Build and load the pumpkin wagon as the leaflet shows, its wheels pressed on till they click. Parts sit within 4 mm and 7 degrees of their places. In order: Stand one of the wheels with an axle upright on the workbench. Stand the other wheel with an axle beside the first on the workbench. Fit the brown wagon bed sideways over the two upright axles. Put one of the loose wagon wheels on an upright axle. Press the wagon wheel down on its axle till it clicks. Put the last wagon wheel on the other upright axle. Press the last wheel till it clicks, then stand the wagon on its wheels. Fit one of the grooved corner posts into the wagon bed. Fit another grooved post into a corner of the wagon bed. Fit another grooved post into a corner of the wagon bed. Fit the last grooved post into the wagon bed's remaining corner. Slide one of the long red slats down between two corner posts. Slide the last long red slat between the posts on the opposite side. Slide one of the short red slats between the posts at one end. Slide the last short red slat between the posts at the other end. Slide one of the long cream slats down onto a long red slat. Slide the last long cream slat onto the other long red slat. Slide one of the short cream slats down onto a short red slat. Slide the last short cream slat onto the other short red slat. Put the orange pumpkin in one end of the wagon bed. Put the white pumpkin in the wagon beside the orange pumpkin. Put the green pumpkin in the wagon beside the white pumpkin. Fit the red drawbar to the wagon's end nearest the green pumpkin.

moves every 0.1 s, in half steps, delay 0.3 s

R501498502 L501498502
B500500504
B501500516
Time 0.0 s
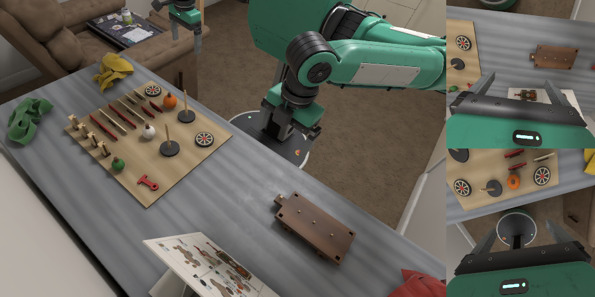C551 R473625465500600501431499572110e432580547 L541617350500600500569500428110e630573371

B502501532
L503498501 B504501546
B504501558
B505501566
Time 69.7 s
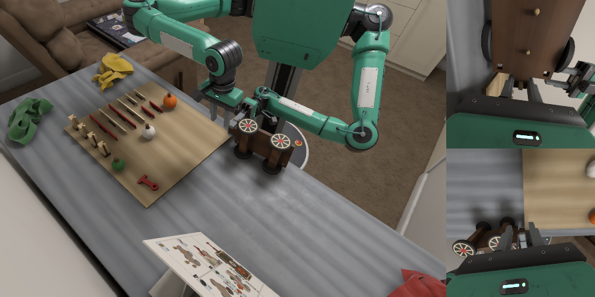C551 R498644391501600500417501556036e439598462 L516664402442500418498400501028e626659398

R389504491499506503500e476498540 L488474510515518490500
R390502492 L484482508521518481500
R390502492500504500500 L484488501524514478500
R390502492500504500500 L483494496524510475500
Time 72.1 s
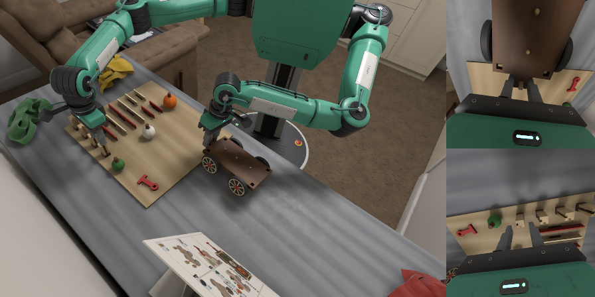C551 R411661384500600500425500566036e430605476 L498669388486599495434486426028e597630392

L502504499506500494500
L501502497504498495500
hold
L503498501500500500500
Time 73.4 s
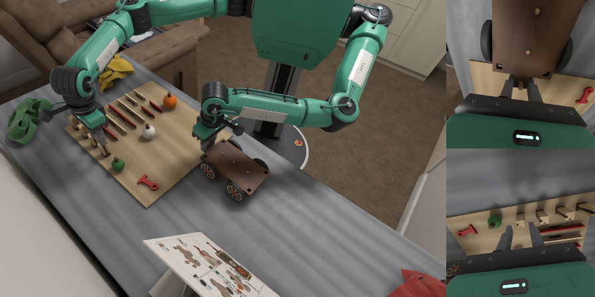C551 R411661384500600500427500569036e430605475 L498671387494600504433499425042e592629394

R502498503500562500500
R502498503500564500500
R503496501500562500500
R503496501500562500500e505496492
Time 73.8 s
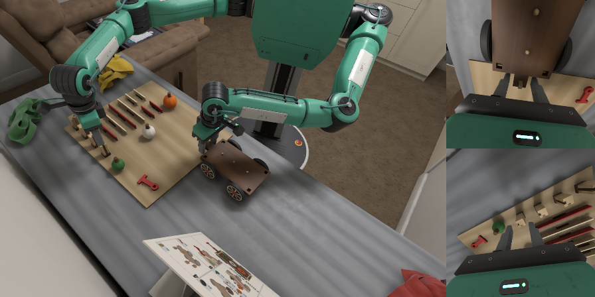C551 R411660384500600500458500591036e430605475 L498671387494600504433499425046e592629394

R503496501500562500500
R504496502500562500500
R504498502500562500500
R501498502500562500500
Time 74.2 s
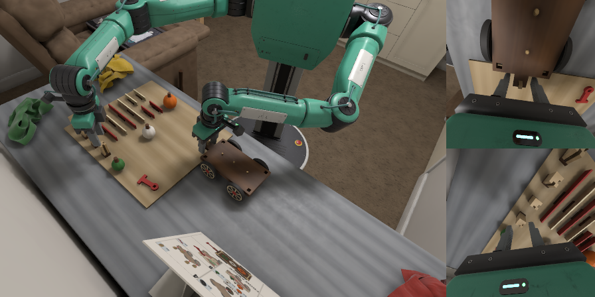C551 R411660384500600500503500600036e430604475 L498671387494600504433499425046e592629394

R501498502500560500500
R503500501500550500500
R504502502500536500500
R504502502500520500500
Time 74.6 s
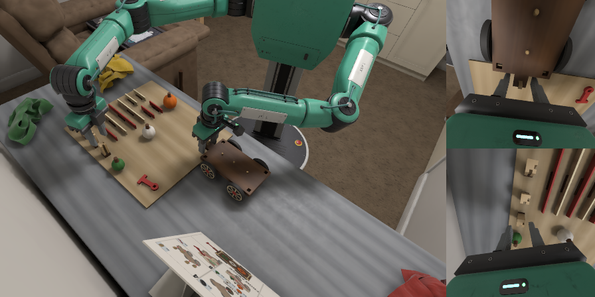C551 R411660384500600500541500591036e430604475 L498671387494600504433499425046e592629394

R504500502500508500500
hold
R503496501
hold
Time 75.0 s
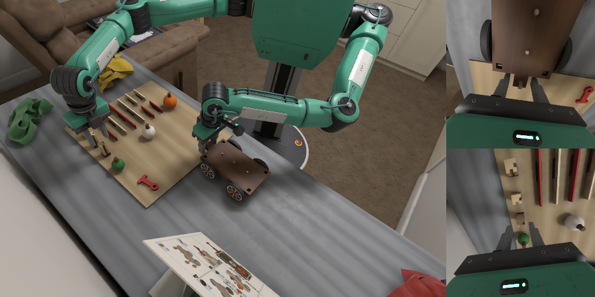C551 R411661384500600500565500576036e431605475 L498671387494600504433499425046e592629394

R501508502 L503484501
R502528503 L504458502
R502542503 L506430501
R502542503 L509408499
R502532503500502500464 L530408490
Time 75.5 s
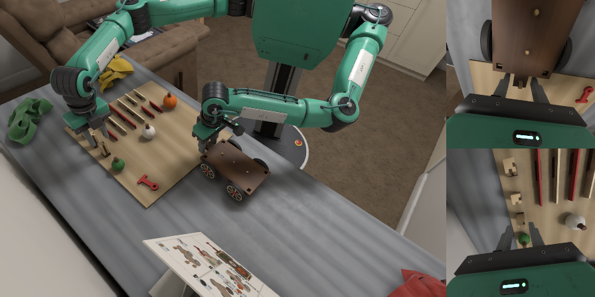C551 R411663384500600500566500576036e431606475 L498669387494600504433499425046e592628394

L558426479e539460472
R503500501 L583448470499500498500e569458463
L596464464e586454461
L599474462499500498500e594456465
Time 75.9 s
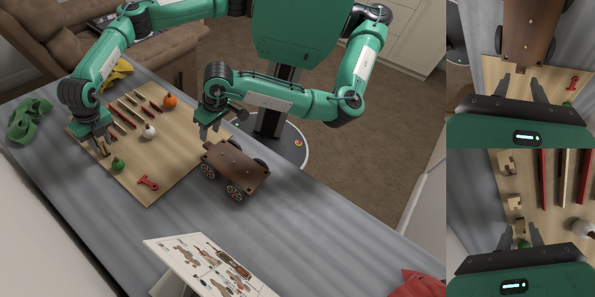C551 R411671384500600500566500575020e431609475 L501651386493600504433499425046e596619390

L599476462e588474474
L599476462501500497500e590472480
L599476462501500497500e590466485
L601474461498500497500e586468489
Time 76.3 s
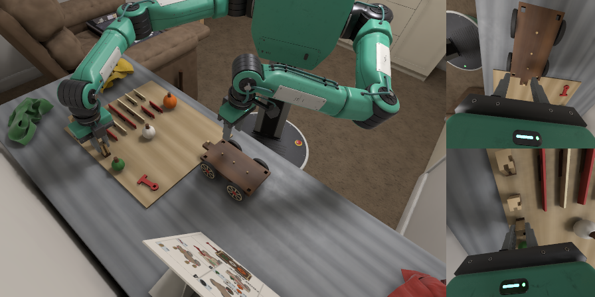C551 R411671384500600500566500575019e431609475 L518645379494600503434498425046e611612384

L600474464
L600474464499500498500
Re505500492 L599476462499500498500e586468504
L599476462e584460508
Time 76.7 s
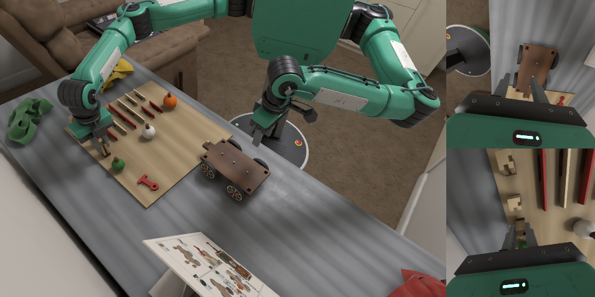C551 R411671384500600500566500575019e431609475 L542639370496600502433499425046e635605380

L599474462499500498500e579476511
L599476462498500497500e574490514
L601476461
L600478464
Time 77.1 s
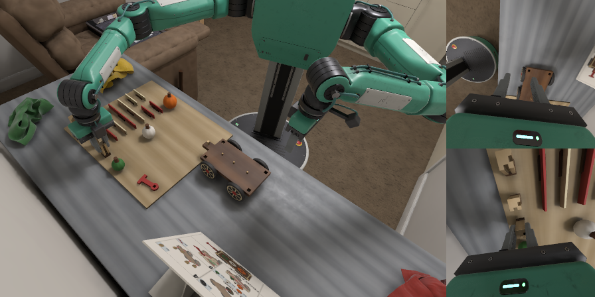C551 R411671384500600500566500575019e431609475 L562634362497600501434499425046e654600381

L596474464499500498500
L583478470e552486518
L561484477499500498500e539476515
L537490488499500498500e521472510
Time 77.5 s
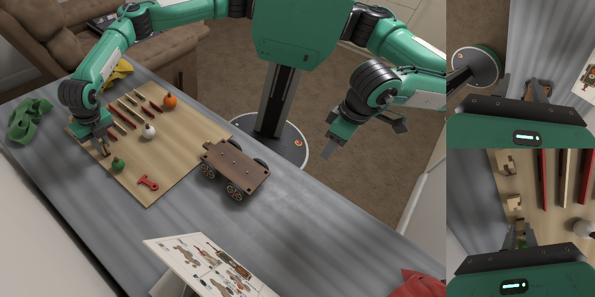C551 R411671384500600501566500575019e431609475 L583629354498600501434499425046e669599386

hold
hold
hold
hold
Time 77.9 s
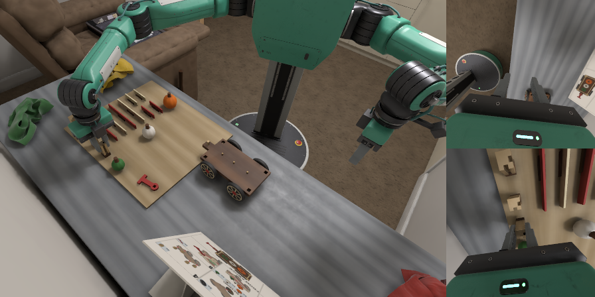C551 R411671384500600501566500575019e431609475 L594627350499600500433499425046e676594388

hold
R504478502
R504456502 L503500501
R506424501
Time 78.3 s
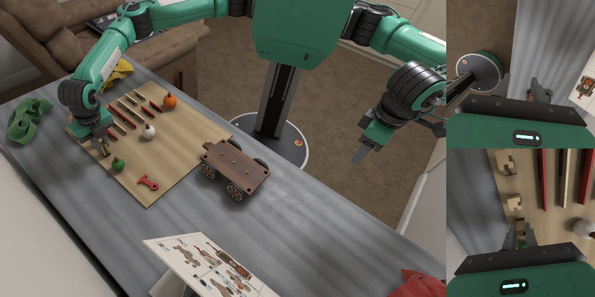C551 R411671384500600501566500575019e431609475 L594627350499600500433500425046e676594388

R514410500
R546420497
R579448494 L501498502
R602474491
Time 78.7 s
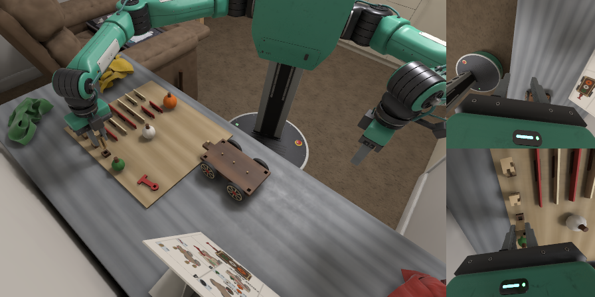C551 R412658384500600500566500575019e430603476 L594627350499600500433500425046e676594388

R611490490
R612498489
R612500489
R612498489e518496472
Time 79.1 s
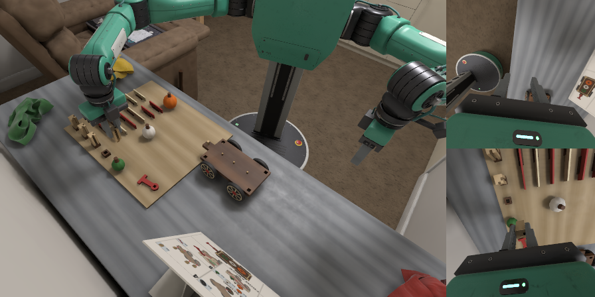C551 R431651382499600500566500575019e431601475 L594627350499600500433500425046e676594388

R613498491
R612498492500498500500
R611500490
R609498489
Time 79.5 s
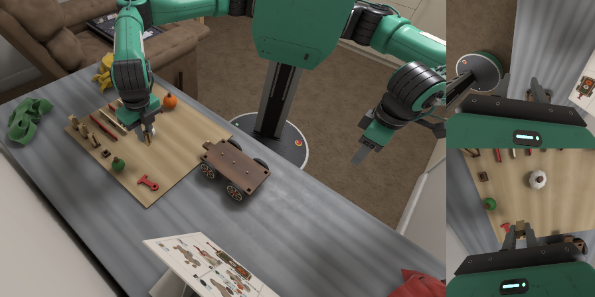C551 R455651379499600500566500575019e434600470 L594627350499600500433500425046e676593388

R611498490
R609502491
R600510492
R566524495
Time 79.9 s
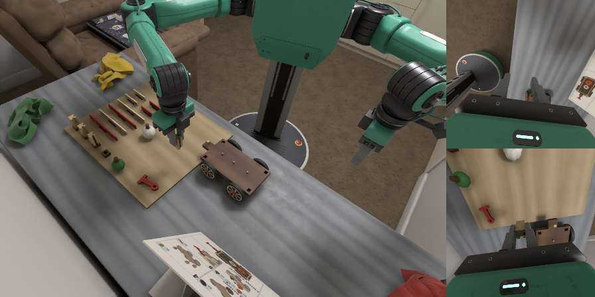C551 R478651376499600500566501575019e440601461 L594627349499600500433500425046e676593388

R529532498
R507522500
hold
hold
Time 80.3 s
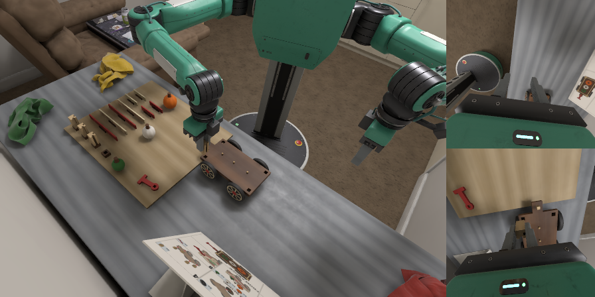C551 R493656375499600500566500575019e445603454 L595627349499600500433500425046e676593388

hold
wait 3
R500506507502502499500
R502514511503502501500
R501516509
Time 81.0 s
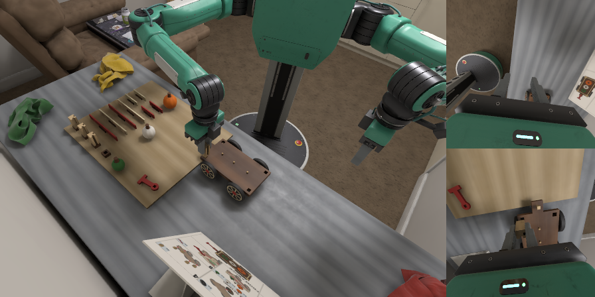C551 R493657375499600500566500576019e446604454 L594627349499600500433500425046e676593388

R500510504
hold
hold
hold
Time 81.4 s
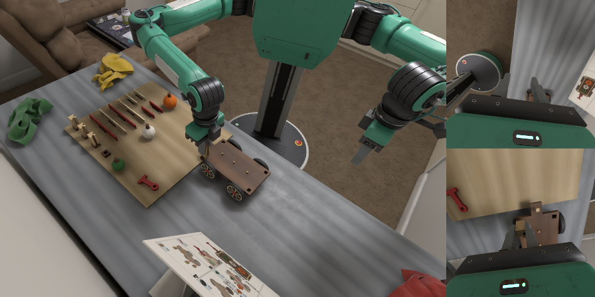C551 R493659376499600501566500575019e445605455 L594627349499600500433500425046e676593388

R501504502
R501508502
R499508503
hold
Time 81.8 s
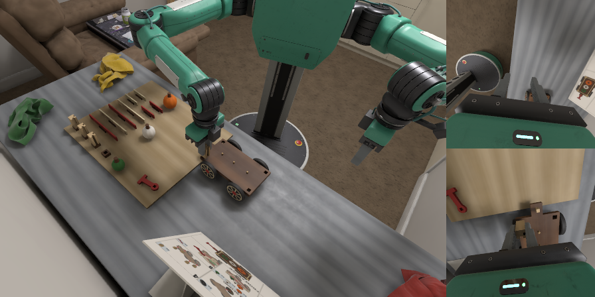C551 R493660376499600501566500575019e445605455 L594627350499600500433500425046e676593388

hold
hold
R501498502500500500510
hold
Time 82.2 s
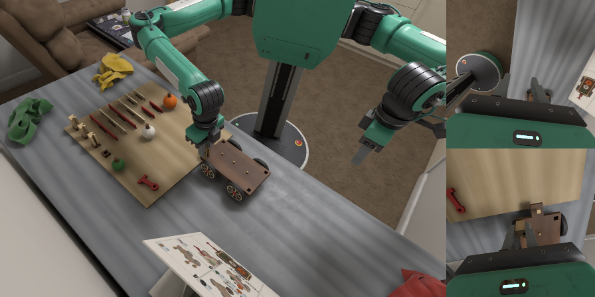C551 R493661376499600501566500575019e445606455 L594627349499600500433500425046e676593388

hold
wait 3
R499470503
R492446503498500501506
R459452510
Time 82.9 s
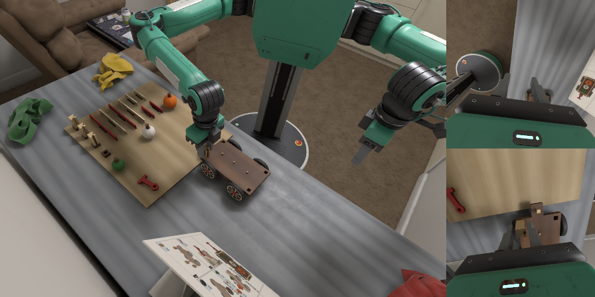C551 R494661376499600501566500575029e445606455 L594627349499600500433500425046e676593388

R421478518
R397496521
R393504522e462498548
R393508522499500498500e466502546
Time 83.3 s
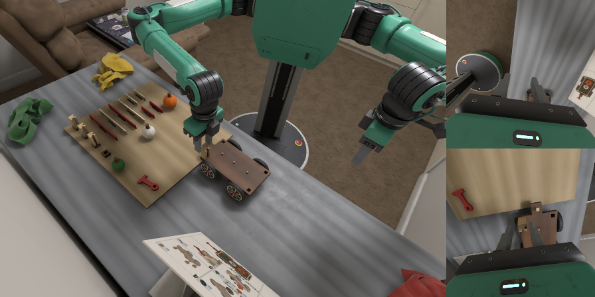C551 R488654377498600501566500575035e442602459 L595627349499600500433499425046e676593388

R394506521e469502544
R395506523
R395506522
R393510522
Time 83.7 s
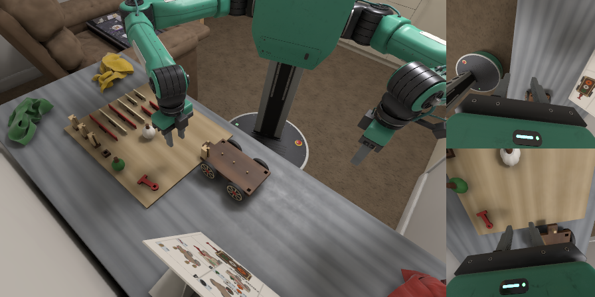C551 R465655381500600501566500575035e434602470 L594627350499600500433500425046e676594388

R394508521
R394508521
R395506523
R395508523
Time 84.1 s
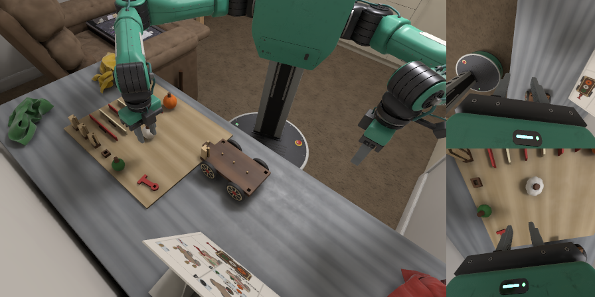C551 R443657385500600501566500575035e429603478 L594627350499600500433500425046e676594388

R394508521498498501500
R397508521
R403508520
R426508515
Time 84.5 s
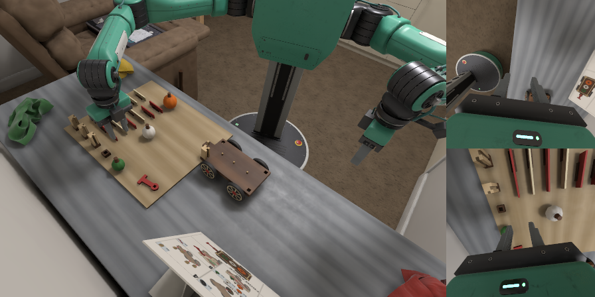C551 R423658389500600501566499575035e427604482 L594627350499600500433500425046e676594388

R452508510
R478504507
hold
hold
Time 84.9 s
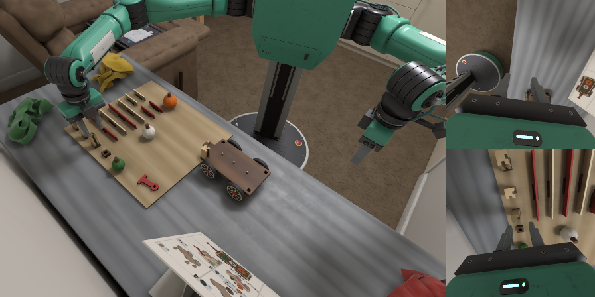C551 R402661393500600500565500576035e427605483 L594627350499600500433500425046e676594388

hold
hold
hold
R503496501
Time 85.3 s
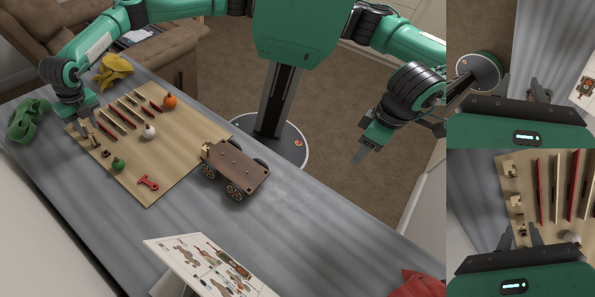C551 R400661394500600500565500576035e427605484 L594627350499600500433500425046e676594388

hold
hold
R503498501
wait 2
R501516502
R501536502
R503544501
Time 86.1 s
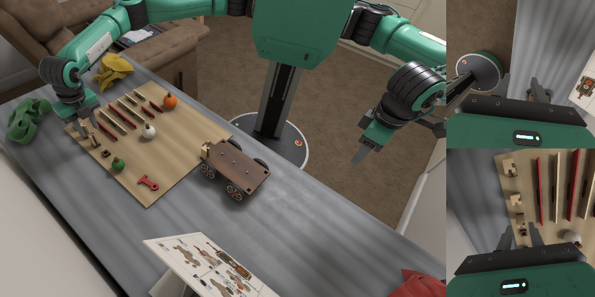C551 R400661394500600500565500576035e427605483 L594627350499600500433500425046e676594388

R503538501
R503522501
hold
hold
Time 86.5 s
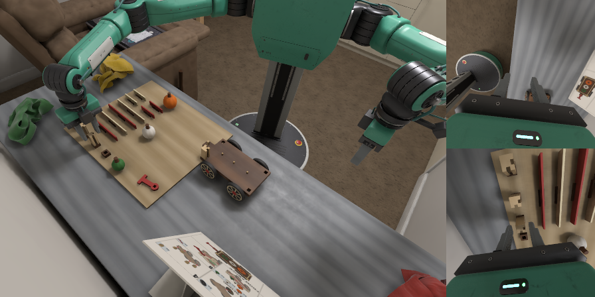C551 R400669393500600500565500576035e427609483 L594627350499600500433500425046e676594388

R501496502500500500465
hold
hold
hold
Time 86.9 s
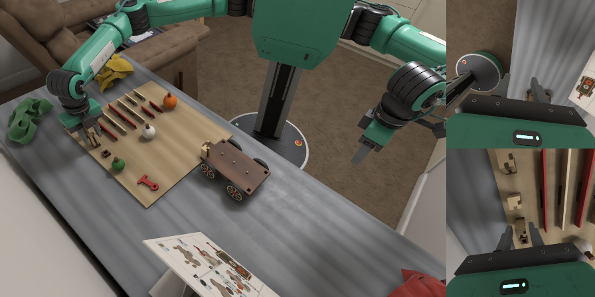C551 R400671393500600500565500576035e427609483 L594627350499600500433500425046e676594388

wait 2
R501478502
R501454502
R502422503
R508400502498498501500e501456494 Le496504498
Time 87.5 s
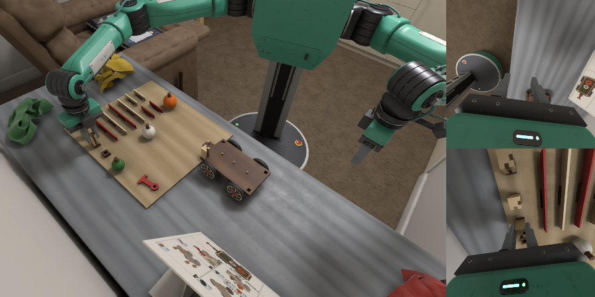C551 R400671393500600501565500576020e427609483 L594627350499600500433500425046e676594388

R526396493500492500500
R550412485500484500500
R578448473500472500500
R599478465500466500500
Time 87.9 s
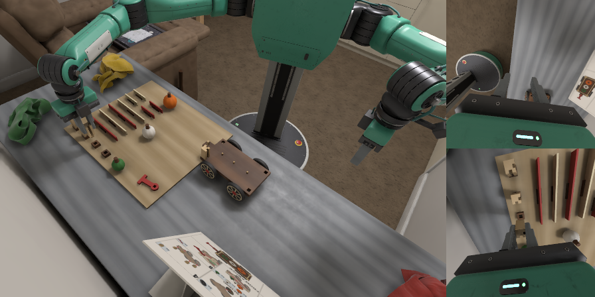C551 R401657393500600500565500576020e427603483 L594627350499600500433500425046e676594388

R609494463502462499500
R609496463502462499500
R609498463500462500500
R609498463500462500500
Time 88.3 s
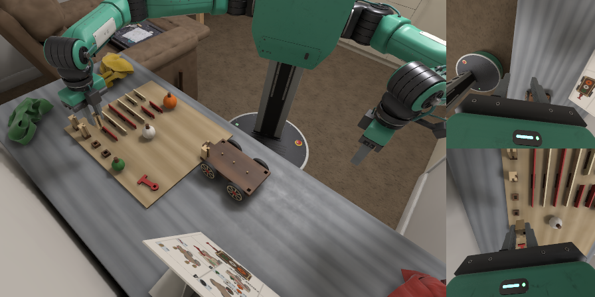C551 R418645387500600500548500588020e429598478 L594627350499600500433500425046e676594388

R609498463500462500500
R609498463500462500500e536496446
R609500463500462500500e539494446
R609498463499462498500
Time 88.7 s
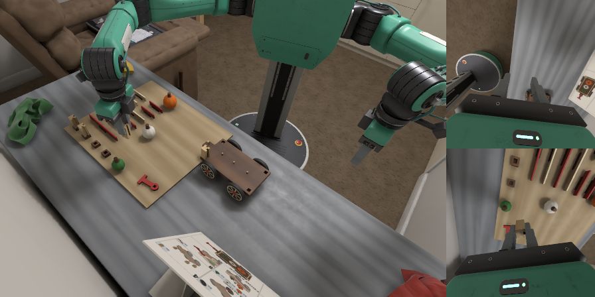C551 R438644379500600500524500597020e433598472 L594627350499600500433500425046e676594388

R608496464499462498500
R608498464500464500500
R606498462500464500500
R606498462500462500500
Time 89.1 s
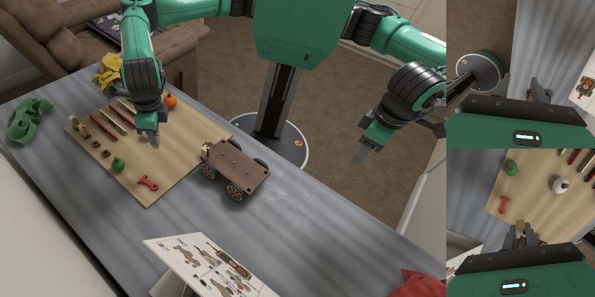C551 R464645370500600500493500600020e442597458 L594627349499600500433500425046e676594388

R608498464500462500500
R608498464500462500500
R608498464499462498500
R608498464497462499500
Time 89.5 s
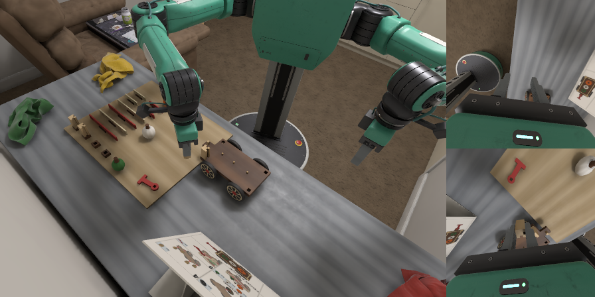C551 R486645361500600501466499594020e455597446 L594627349499600500433500425046e676594388

R608498464498462501500
R603504464500464500500
R587526470500468500500
R567552478497476499500
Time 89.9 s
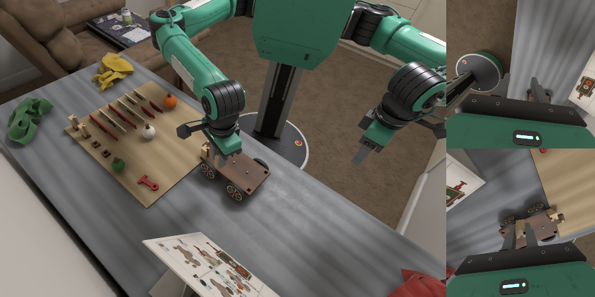C551 R509645353500600501441499581020e472597435 L594627349499600500433500425046e676594388

R536558489497486499500
R511550498
R499526503
hold
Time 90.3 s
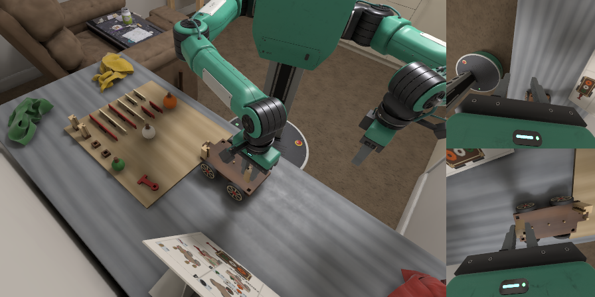C551 R527652346499600501426499567020e484601429 L595627349499600500433500425046e675594388

R499498503
hold
hold
hold
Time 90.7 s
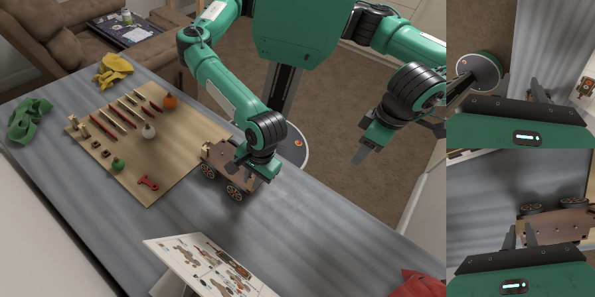C551 R527657346499600500425499566020e484603429 L594627349499600500433500425046e676594388

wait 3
R498498504
R496498505
hold
hold
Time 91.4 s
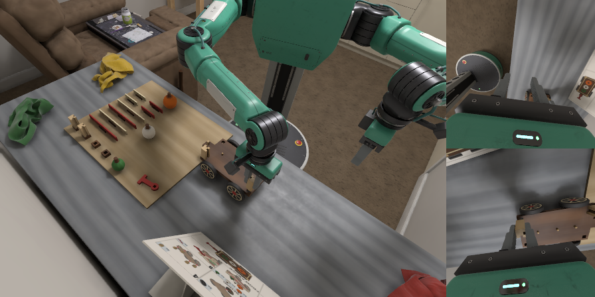C551 R527657346499600501425499566020e484603429 L595627349499600500433500425046e676594388

hold
hold
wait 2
R498504504502500499500
R498512504
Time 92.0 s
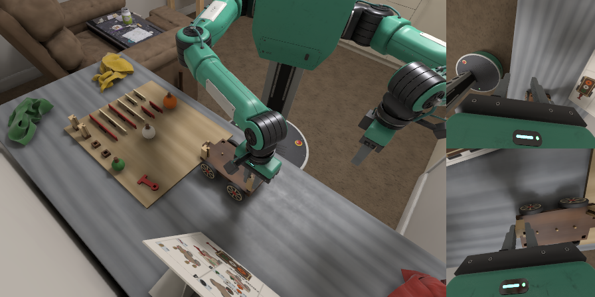C551 R527657346499600501425499566020e484603429 L595627349499600500433500425046e676594388

R498512504
R497508502
hold
R499500503
hold
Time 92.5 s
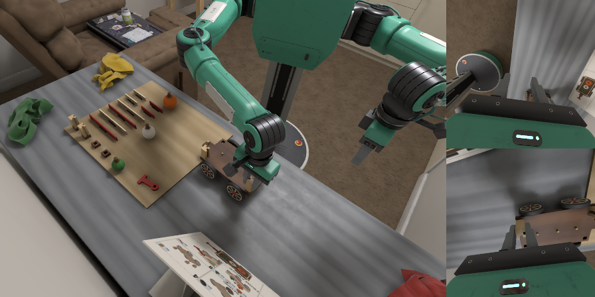C551 R527660346500600501425499566020e484604429 L595627349499600500433500425046e676594388

hold
R499504503
R499510503
hold
